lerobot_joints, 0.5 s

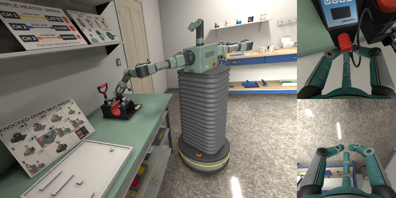R joints 92 129 -87 121 -127 116 137, 104 -587 978, 0 0 -100, 100 -6 0, 14, tips 0 -15 147, 13 8 146, -13 7 146. L joints 80 82 -88 95 -151 80 145, 488 650 955, 39 47 -79, -80 60 -4, 5, tips 0 21 145, 4 -2 147, -5 -3 147. Torso joints 373. Base. Camera -711 1151 1372, 76 -54 -38, -62 -77 -15
{"right_j1.pos": 91.6, "right_j2.pos": 129.1, "right_j3.pos": -86.7, "right_j4.pos": 121.3, "right_j5.pos": -127.2, "right_j6.pos": 116.0, "right_j7.pos": 137.0, "right_grip.pos": 10, "right_thumb_x.pos": 0.0, "right_thumb_y.pos": -15.3, "right_thumb_z.pos": 146.9, "right_index_x.pos": 12.9, "right_index_y.pos": 7.5, "right_index_z.pos": 146.4, "right_middle_x.pos": -13.0, "right_middle_y.pos": 7.5, "right_middle_z.pos": 146.4, "left_j1.pos": 79.6, "left_j2.pos": 81.8, "left_j3.pos": -88.1, "left_j4.pos": 95.1, "left_j5.pos": -151.5, "left_j6.pos": 80.0, "left_j7.pos": 144.7, "left_grip.pos": 4, "left_thumb_x.pos": 0.0, "left_thumb_y.pos": 21.2, "left_thumb_z.pos": 144.8, "left_index_x.pos": 4.3, "left_index_y.pos": -2.2, "left_index_z.pos": 146.5, "left_middle_x.pos": -5.4, "left_middle_y.pos": -2.8, "left_middle_z.pos": 146.7, "t1.pos": 373.1, "forward.pos": 0.0, "left.pos": 0.0, "turn_left.pos": 0.0}

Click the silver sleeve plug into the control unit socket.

{"right_j1.pos": 91.5, "right_j2.pos": 129.0, "right_j3.pos": -86.5, "right_j4.pos": 121.5, "right_j5.pos": -127.2, "right_j6.pos": 116.1, "right_j7.pos": 137.2, "right_grip.pos": 10, "right_thumb_x.pos": 0.0, "right_thumb_y.pos": -15.2, "right_thumb_z.pos": 146.9, "right_index_x.pos": 13.2, "right_index_y.pos": 8.1, "right_index_z.pos": 146.7, "right_middle_x.pos": -13.3, "right_middle_y.pos": 8.1, "right_middle_z.pos": 146.7, "left_j1.pos": 77.8, "left_j2.pos": 81.2, "left_j3.pos": -88.5, "left_j4.pos": 94.0, "left_j5.pos": -151.1, "left_j6.pos": 77.5, "left_j7.pos": 146.4, "left_grip.pos": 19, "left_thumb_x.pos": 0.0, "left_thumb_y.pos": -2.1, "left_thumb_z.pos": 132.6, "left_index_x.pos": -27.1, "left_index_y.pos": 15.2, "left_index_z.pos": 117.5, "left_middle_x.pos": 26.6, "left_middle_y.pos": 15.0, "left_middle_z.pos": 117.6, "t1.pos": 372.9, "forward.pos": 0.0, "left.pos": 0.0, "turn_left.pos": 0.0}
